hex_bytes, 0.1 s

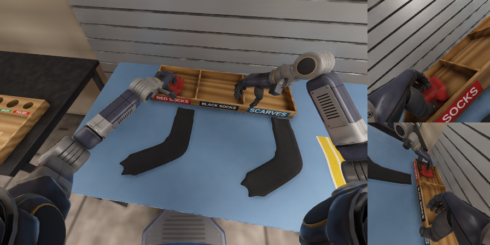R 238 449 417, -1 100 0, -69 0 73, 48, tips 15 15 124, 21 79 125, 4 78 125, -12 79 121, -28 81 109. L -58 528 577, 17 91 39, -36 42 -83, 37, tips 15 -20 124, 21 -73 125, 4 -72 125, -13 -72 122, -28 -73 109. Base. Head 0 55. Camera 1377, 0 82 57, 100 0 0

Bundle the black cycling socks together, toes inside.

7F87F37FF8008008007F480080080080080080080080080080080080080080080080D7F37D48008008009FD800800800800800800800800800800800800800800800800800800800800
